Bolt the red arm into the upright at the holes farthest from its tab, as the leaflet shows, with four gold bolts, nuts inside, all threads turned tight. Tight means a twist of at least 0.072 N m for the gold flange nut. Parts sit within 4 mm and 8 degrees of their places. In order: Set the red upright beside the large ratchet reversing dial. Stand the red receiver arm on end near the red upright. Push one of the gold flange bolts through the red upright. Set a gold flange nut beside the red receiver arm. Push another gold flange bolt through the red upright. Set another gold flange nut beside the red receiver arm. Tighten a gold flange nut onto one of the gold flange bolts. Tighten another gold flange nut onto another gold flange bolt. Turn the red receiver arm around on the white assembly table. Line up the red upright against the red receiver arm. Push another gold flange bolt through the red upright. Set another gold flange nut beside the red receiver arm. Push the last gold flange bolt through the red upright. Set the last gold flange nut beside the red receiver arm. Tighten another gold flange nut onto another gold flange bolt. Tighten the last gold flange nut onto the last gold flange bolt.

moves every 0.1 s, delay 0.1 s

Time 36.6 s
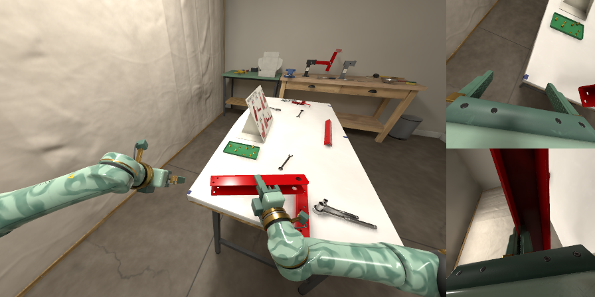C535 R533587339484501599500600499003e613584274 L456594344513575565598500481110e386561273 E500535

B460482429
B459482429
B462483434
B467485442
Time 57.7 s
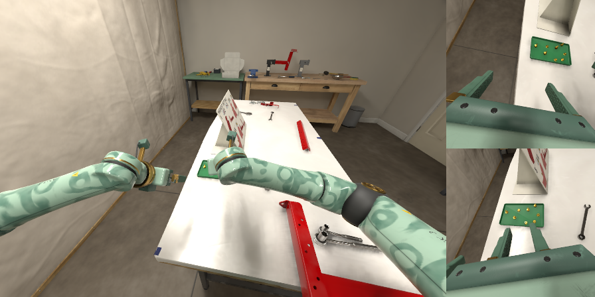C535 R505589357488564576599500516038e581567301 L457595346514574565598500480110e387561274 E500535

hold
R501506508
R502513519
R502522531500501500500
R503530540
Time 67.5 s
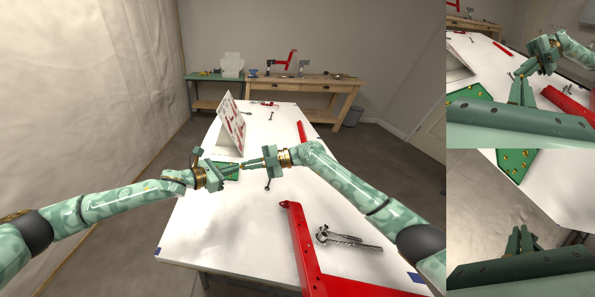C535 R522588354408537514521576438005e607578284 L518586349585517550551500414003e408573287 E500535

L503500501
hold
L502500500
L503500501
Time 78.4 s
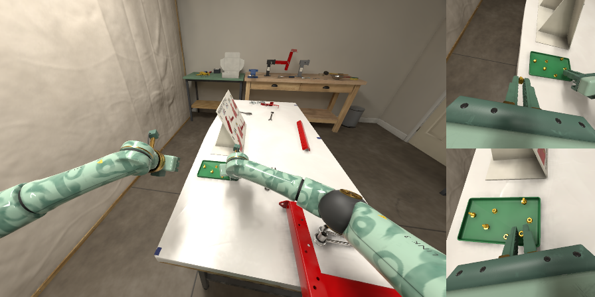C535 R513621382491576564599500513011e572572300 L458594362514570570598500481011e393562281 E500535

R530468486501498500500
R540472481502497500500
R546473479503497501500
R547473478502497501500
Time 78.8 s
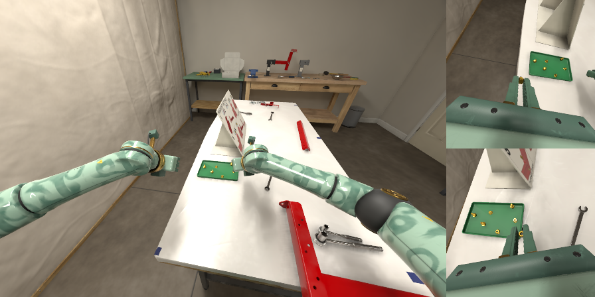C535 R527608375489574566599500517011e590568298 L458594362514570570598500481011e393562281 E500535

R546474478502497500500
R544476479502497500500
R534481484501497500500
R523487489501498500500
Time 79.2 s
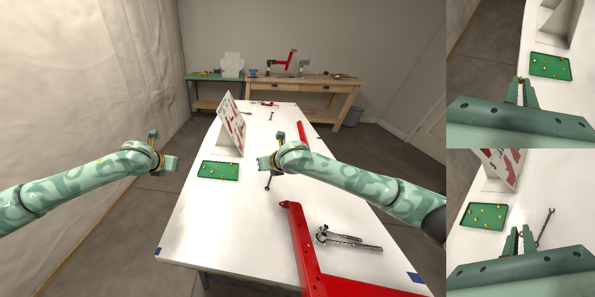C535 R547597366485571568598500521011e612563289 L458594362514570570598500481011e393562281 E500535

R512494495
R504498498
hold
hold
hold
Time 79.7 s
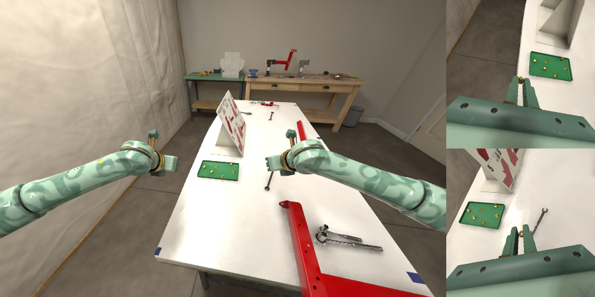C535 R551594364484571569597500523011e618561284 L458594362514570570598500481011e393562281 E500535

B494497497
B485493493
B475489489
B465484485
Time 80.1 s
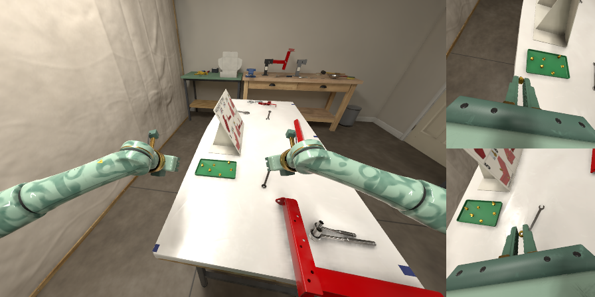C535 R551595364484571568597500522011e617561286 L458594362514570570598500480011e393562281 E500535

B457480481
B451478478
B448477476
B446476476
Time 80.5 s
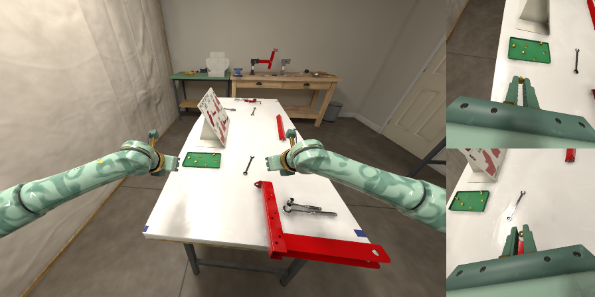C535 R551595364484571569597500523011e616561288 L458594362514570570598500481011e391562282 E500535

B446476476
B449477477
B455480480
B462483483
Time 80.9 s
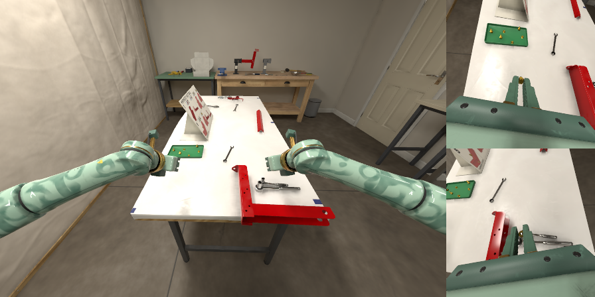C535 R551594364484571569597500523011e616561288 L458594363513570570598501481011e391562283 E500535

B470486487
B481491492
B492496496
hold
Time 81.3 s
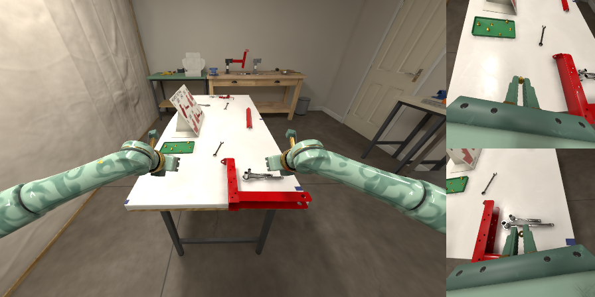C535 R551594365484571569597500523011e617561286 L458594363513570570598501481011e393562282 E500535

hold
hold
hold
hold
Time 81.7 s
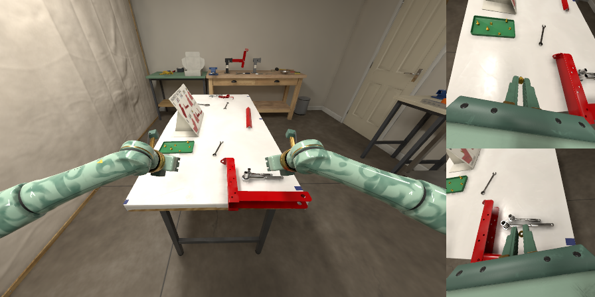C535 R551594364484571569597500523011e618561285 L458594362514570570598500481011e393562281 E500535

hold
R500504490499502500500 L508500497498492497500
R500508479498504500500 L517501494494482493500
R501515467496506499500 L528503492490471490500
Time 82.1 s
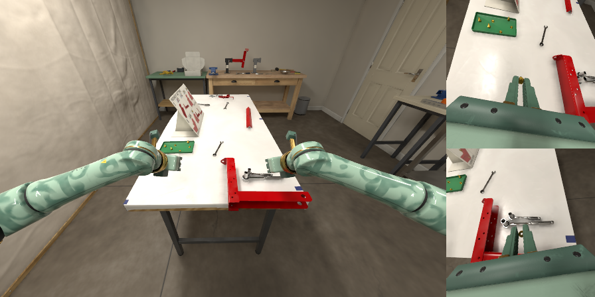C535 R551596361486572568598500521011e619561284 L461594362510571569599496489011e395563282 E500535

R501519459495507499500 L538505489487461486500
R502517464495507499500 L543504486486456485500
R501512474496505499500 L545504484485454485500
R500506487 L546504484485454484500
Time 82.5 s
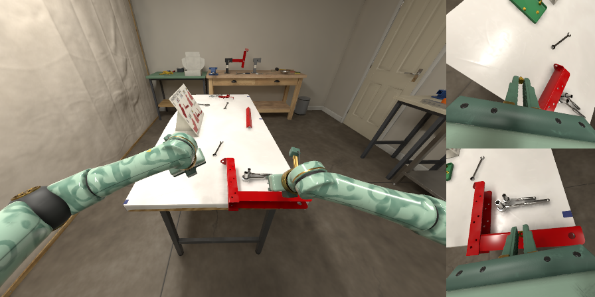C535 R552603346493576565599500511011e621564280 L477596357490583554585479548011e415565295 E500535

R500502496499501500500 L547504484485454483500
L547503484486455483500
L548503483486455484500
L548503484486456484500
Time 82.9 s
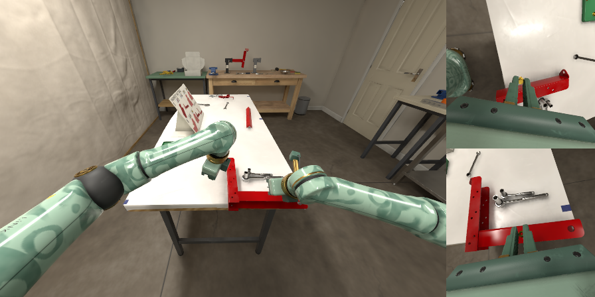C535 R552604344494577564600500510011e621564280 L498599351485596524527481594011e441558303 E500535

L546505486487458484500
L535511489491468487500
L522517493495480492500
L511518497497490495500
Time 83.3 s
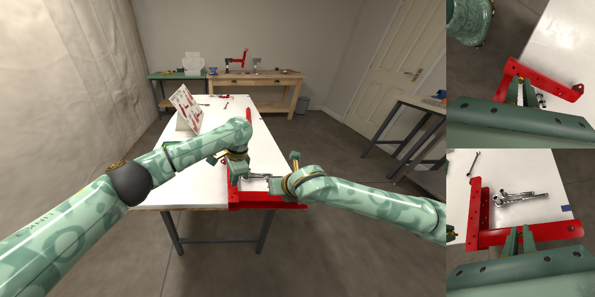C535 R552604344494577564600500510011e621564280 L515603345497600502471498596011e457555304 E500535

L503514499
L500507500
L499502500
hold
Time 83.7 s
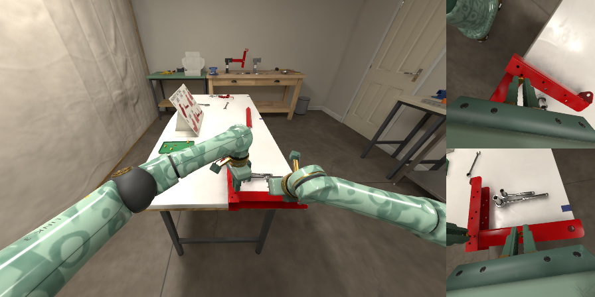C535 R552604344494577564600500510011e621564280 L517608345500600500466500594011e459558303 E500535

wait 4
R500500498
hold
hold
hold
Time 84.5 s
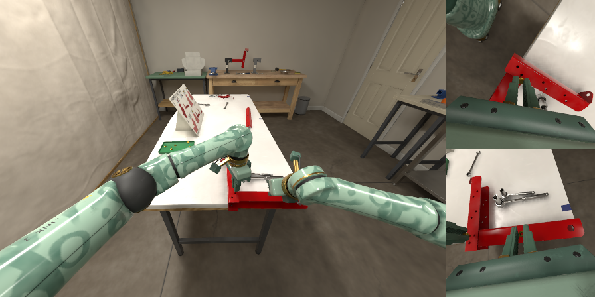C535 R552604344494577564600500510011e621565280 L517608345500600500466500594011e459558303 E500535

L500502500500499500500
L499505500
L499505501
L499504501
hold
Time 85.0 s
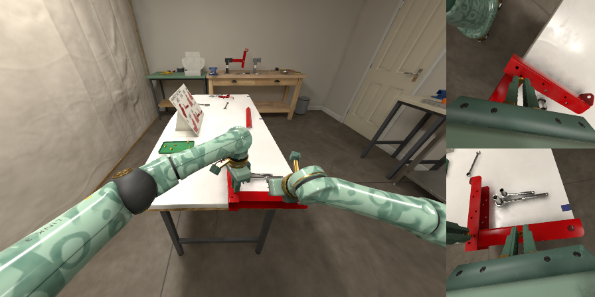C535 R552604344494577564600500510011e621564280 L517610345500600500465500594011e459559302 E500535

L500501499
hold
hold
hold
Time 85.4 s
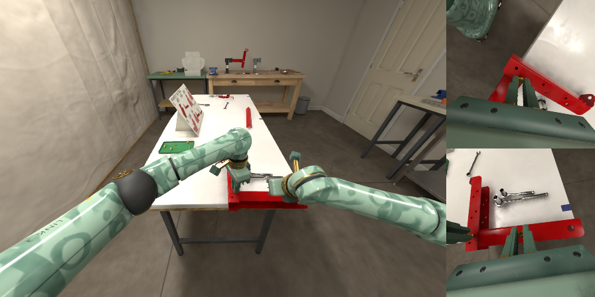C535 R552604344494577564600500510011e621564280 L517611345500600500465500594011e459559302 E500535

hold
L500501500
L500502500
L500503500
L500503499
L500503499
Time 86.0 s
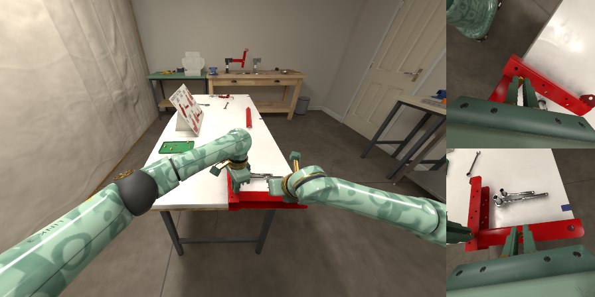C535 R552604344494577564600500510011e621564280 L517612346500600500465500594011e459560302 E500535

L499503500
L500503500
L499504500
R499499500 L499504499
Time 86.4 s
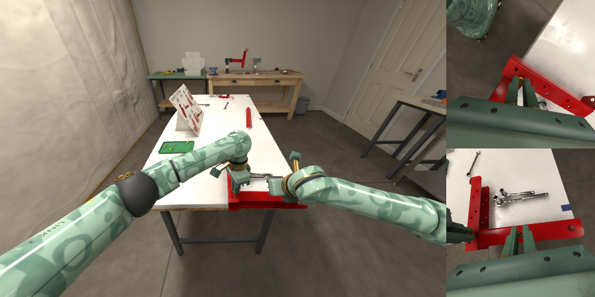C535 R552604344494577564600500510011e621565280 L517613346500600500465500594011e459561302 E500535

L499503499501500501500
L499504500
L499503500
hold
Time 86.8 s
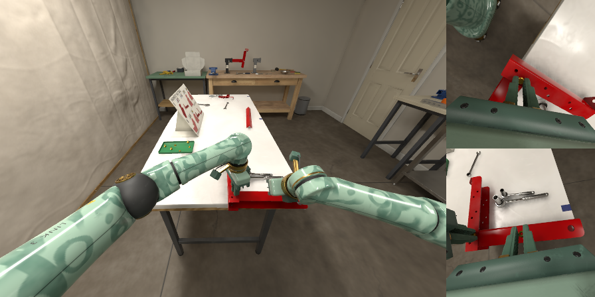C535 R552604344494577564600500510011e621564280 L517615346500600500465500594011e459562302 E500535

hold
L500500500
hold
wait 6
L500500500500500500510
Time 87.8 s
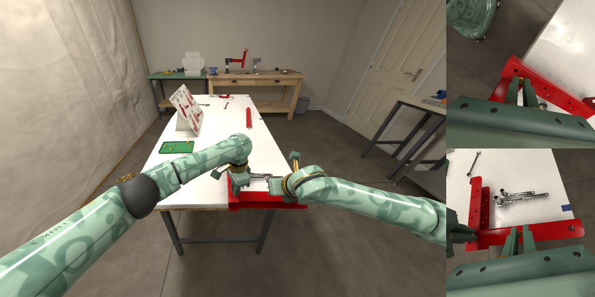C535 R552604344494577564600500510011e621564280 L517615346500600500465500594011e460562302 E500535

L500500500500500500507
hold
L500499499
hold
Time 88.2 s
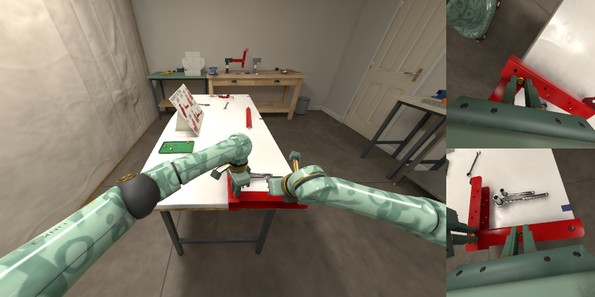C535 R552604344494577564600500510011e621564280 L517615346500600500465500594018e460562301 E500535

hold
L499493499
R499500499 L497486499500502501500
R490500499 L488481499503511503500
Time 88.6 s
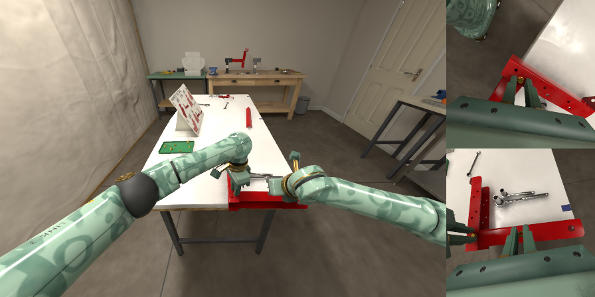C535 R552604344494577564600500510011e621564280 L517613345500600500465499594018e459561302 E500535

R478502499 L478480499506520506500
R462504500 L466485499508528510500
R452506500501500500500 L460490499509534512500
R458510500 L458492500510537513500
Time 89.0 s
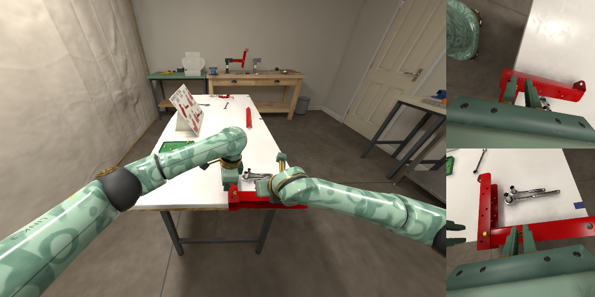C535 R539605344494577564600500509011e614567286 L506606345490599512500488599018e450559303 E500535

R471514500 L458493500511538513500
R486514499 L459492500511538513500
R496511499 L460492500510537513500
L461492500510537513500
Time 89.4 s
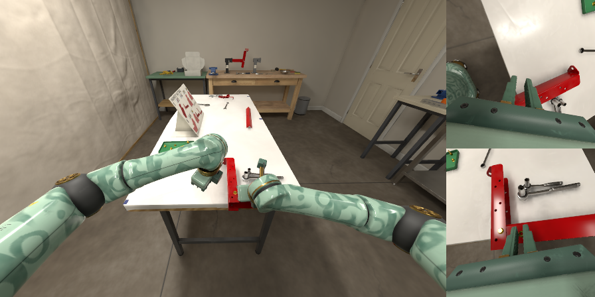C535 R529611344494576564600500509011e602573291 L488602345486592536556478580018e431562301 E500535

R500501499 L461492500511537513500
L461492500511537513500
L462492499511537513500
R500500500 L464491499511537513500
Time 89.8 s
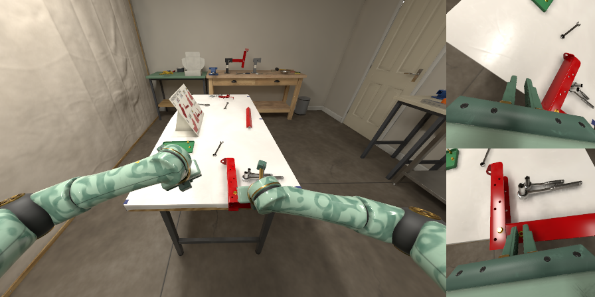C535 R529612344494576564600500510011e602573290 L471599345495583556593484532018e409566291 E500535

L466491498510535512500
L474493498508527509500
L482495499506519506500
L491498500503510503500
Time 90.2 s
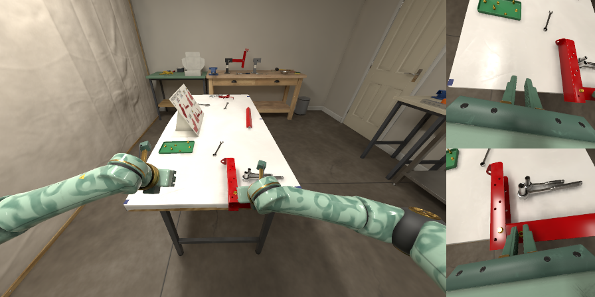C535 R529612344494576564600500510011e602573291 L458595344511575565599498485018e390564276 E500535

hold
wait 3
R500499500
hold
R500499500
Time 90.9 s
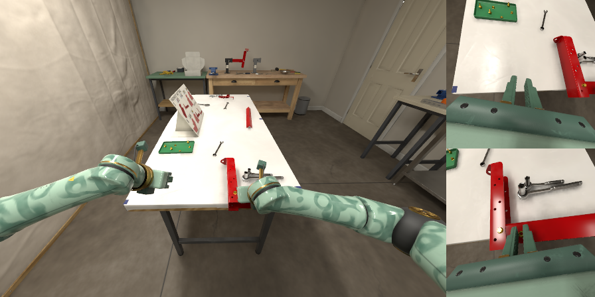C535 R529612344494576564600500510011e602573291 L456595344514574565598500480018e386563272 E500535

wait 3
R500501499
R500503499
R500503500
R500503500
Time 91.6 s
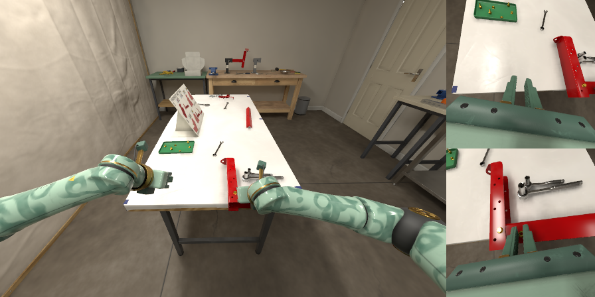C535 R529613344494576564600500509011e602574290 L456595344514574565598500480018e386563272 E500535

R500503500
R500502499
R500502499
R500499500
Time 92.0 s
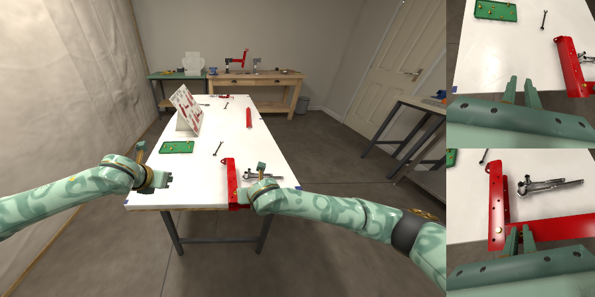C535 R529614344494576564600500510011e602574290 L456595344514574565598500480018e386563272 E500535

hold
R500500500
hold
hold
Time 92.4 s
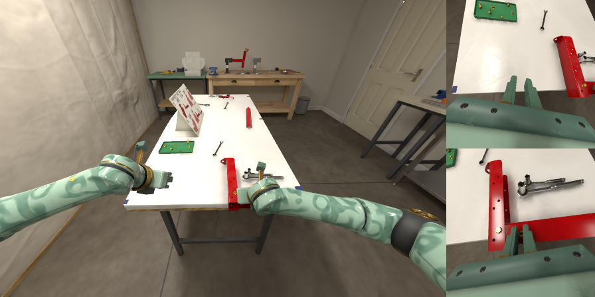C535 R529614344494576564600500509011e602574290 L456595344514574565598500480018e386563272 E500535

hold
R500499499500500500511
hold
hold
R500500500
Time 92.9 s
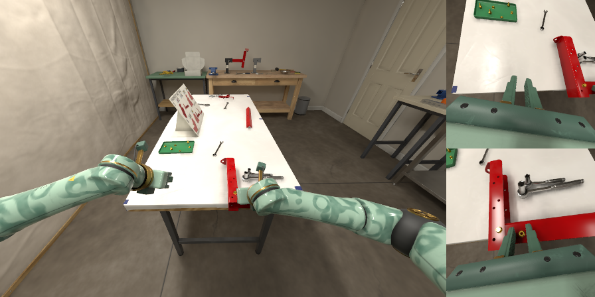C535 R529614344494576564600500509022e602574290 L456595344514574565598500480018e386563272 E500535

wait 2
R501491499
R504482499500499500500
R517474500501497500500
R531470501501496500500
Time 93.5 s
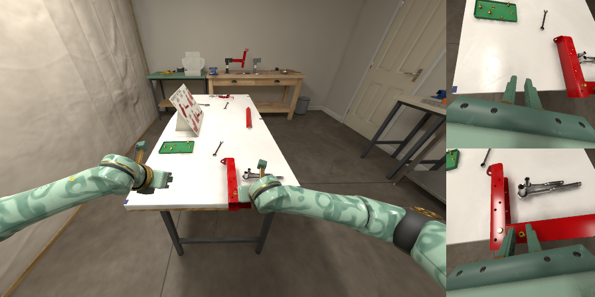C535 R529610344493576564599500510022e603572291 L456595344514574565598500480018e387563272 E500535

R543471501501495500500
R549474501501494500500
R541481501501494500500
R528487500501496500500
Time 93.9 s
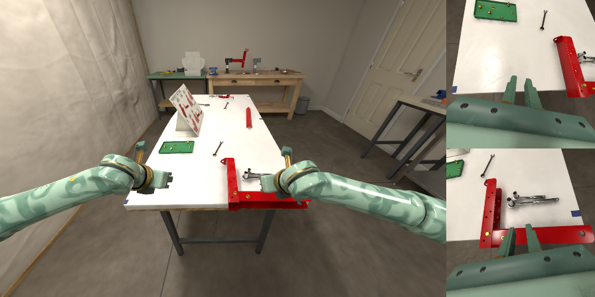C535 R547598345488575565598500518022e620563282 L456595344514574565598500480018e386563272 E500535

R514493500501498500500
hold
hold
hold
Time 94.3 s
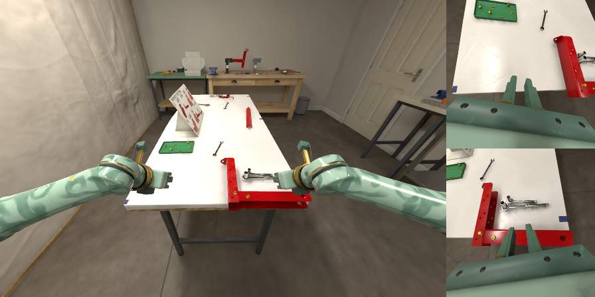C535 R554595345485574565598500522022e626559276 L456595344514574565598500480018e386563272 E500535

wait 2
B501500501
B504500503
B506500506
B509500508
